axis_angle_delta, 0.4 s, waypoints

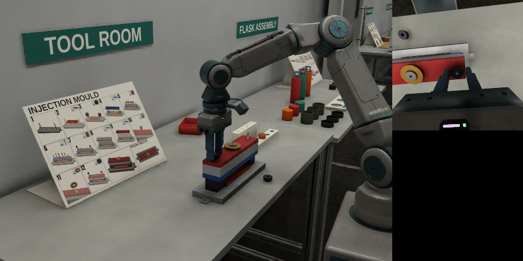R 502 150 131, -1 1 -100, 9 100 1, 36. Base. Camera 47 1138 566, 44 -84 -32, -89 -46 0

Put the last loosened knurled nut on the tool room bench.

position: 0.0 0.0 0.0; rotation: -0.01 0.01 -1.00 55.2
base: 0.0 0.0 0.0
